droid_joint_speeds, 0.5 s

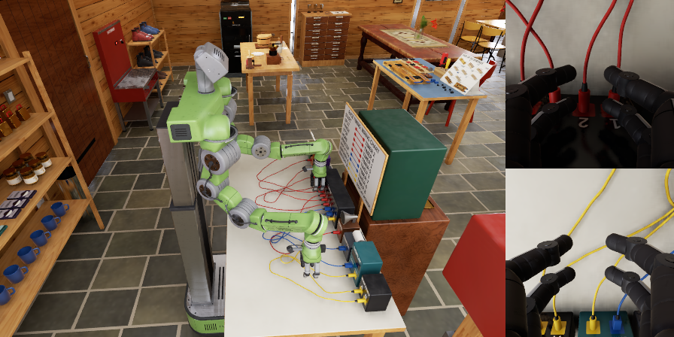R joints 34 -20 65 68 118 150 -6, 400 -414 898, 0 0 -100, 0 100 0, 31, tips 18 -23 147, 18 23 146, -18 23 147, -18 -24 147. L joints -8 2 66 30 44 -124 -38, 554 133 868, -3 0 -100, -2 100 0, 25, tips 19 21 147, 18 -21 147, -18 -21 147, -18 21 147. Torso joints 724. Base. Camera 170 -1158 1918, 2 82 -57, 100 -5 -3

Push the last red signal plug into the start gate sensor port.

[0.00, 0.00, 0.00, -0.01, 0.01, -0.01, 0.01, 0.76, 0.000, 0.000, 0.000, 0.000, 0.000, 0.000, 0.000, 0.000, 0.000, 0.000, 0.000, 0.000, 0.56, -0.15, 0.09, 0.17, 0.12, -0.21, -0.45, 0.80, 0.000, 0.000, 0.000, 0.000, 0.000, 0.000, 0.000, 0.000, 0.000, 0.000, 0.000, 0.000, 0.000, 0.000, 0.000, 0.000]
